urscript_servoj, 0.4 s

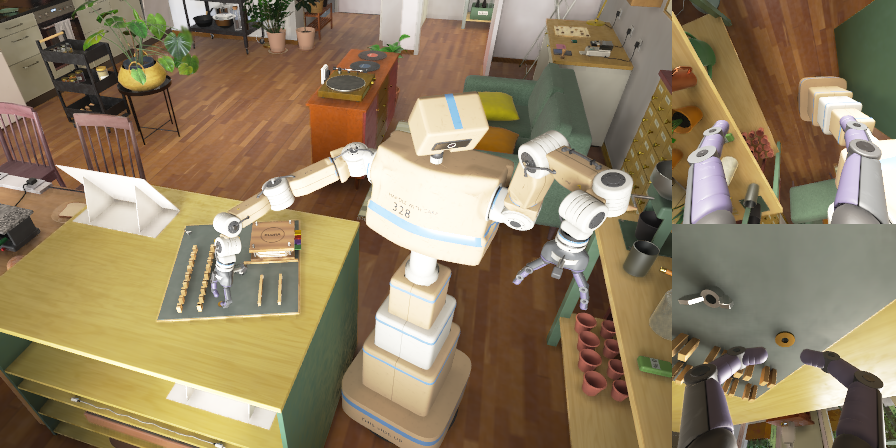R joints 71 41 -68 31 -63 -17 3, 533 -533 26, 29 -12 -95, 37 93 0, 34, tips 0 -26 130, 0 25 130. L joints 158 1 126 77 85 72 -58, 339 424 443, 0 0 -100, 0 -100 0, 126, tips 0 75 146, 0 -74 147. Torso joints 575. Base. Camera 1214 406 1241, -65 -43 -63, -54 84 -1
servoj([1.2436, 0.7153, -1.1878, 0.5453, -1.1036, -0.2943, 0.0491]) # right
rq_move(186) # right
set_thumb([0.000, -0.026, 0.130]) # right
set_index([0.000, 0.025, 0.130]) # right
servoj([2.7509, 0.0158, 2.1929, 1.3490, 1.4755, 1.2555, -1.0119]) # left
rq_move(0) # left
set_thumb([0.000, 0.075, 0.146]) # left
set_index([0.000, -0.074, 0.147]) # left
set_torso([0.575])
set_base([0.000, 0.000, 0.0000])

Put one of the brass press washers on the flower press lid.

servoj([1.2117, 0.6859, -1.1946, 0.4930, -1.0462, -0.2754, 0.0282]) # right
set_thumb([0.000, -0.025, 0.130]) # right
set_index([0.000, 0.025, 0.131]) # right
set_base([0.000, 0.000, -0.0003])
